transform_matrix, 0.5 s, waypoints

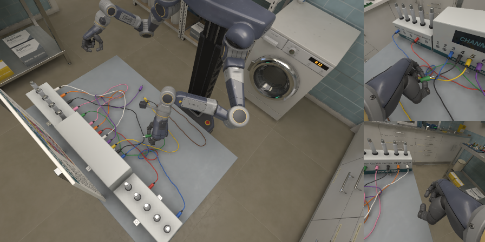R 441 -399 131, 24 35 -91, 82 -58 0, 10, tips 17 29 107, 17 65 108, 7 44 74, -10 41 66, -21 39 60. L 563 156 83, 26 -37 -89, -56 -81 17, 2, tips 18 -34 106, 18 -58 108, 6 -45 63, -10 -43 56, -22 -42 51. Base. Camera 804 471 982, -41 -26 -88, -68 73 10
right matrix: 0.523 0.818 0.241 0.441 0.741 -0.576 0.346 -0.399 0.422 -0.003 -0.907 0.131; gripper: 0.010; thumb: 0.017 0.029 0.107; index: 0.017 0.065 0.108; middle: 0.007 0.044 0.074; ring: -0.010 0.041 0.066; little: -0.021 0.039 0.060
left matrix: 0.788 -0.559 0.259 0.563 -0.455 -0.812 -0.366 0.156 0.415 0.170 -0.894 0.083; gripper: 0.002; thumb: 0.018 -0.034 0.106; index: 0.018 -0.058 0.108; middle: 0.006 -0.045 0.063; ring: -0.010 -0.043 0.056; little: -0.022 -0.042 0.051
base: 0.000 0.000 0.000

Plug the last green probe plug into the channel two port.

right matrix: 0.523 0.818 0.240 0.441 0.741 -0.575 0.346 -0.399 0.421 -0.003 -0.907 0.131; thumb: 0.017 0.029 0.106; index: 0.018 0.065 0.108; ring: -0.010 0.041 0.065
left matrix: 0.914 -0.107 0.391 0.641 -0.001 -0.965 -0.261 0.172 0.405 0.239 -0.883 0.067; gripper: 0.001; thumb: 0.018 -0.040 0.103; index: 0.019 -0.052 0.104; middle: 0.006 -0.044 0.063; ring: -0.011 -0.043 0.056
